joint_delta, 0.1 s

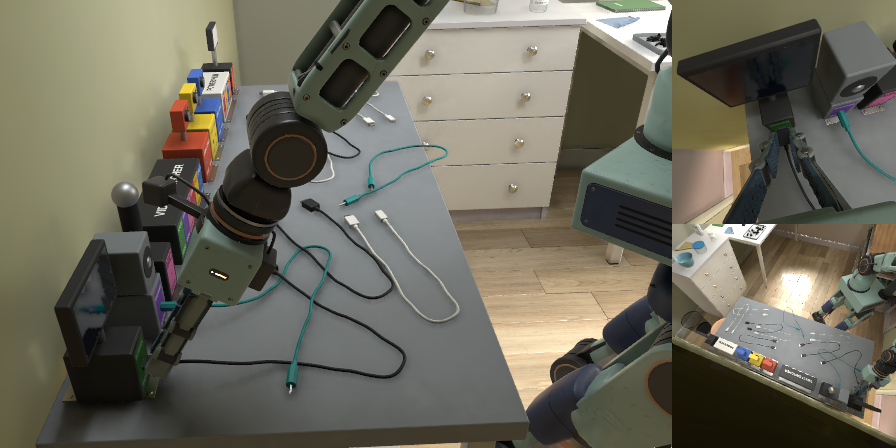R joints -81 50 -19 95 15 8 10, 326 593 850, 34 38 -86, 74 -67 0, 18. Torso joints 359. Base. Camera -175 813 1313, 62 -59 -51, -70 -71 -2

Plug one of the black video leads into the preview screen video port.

R509515503478500490499482
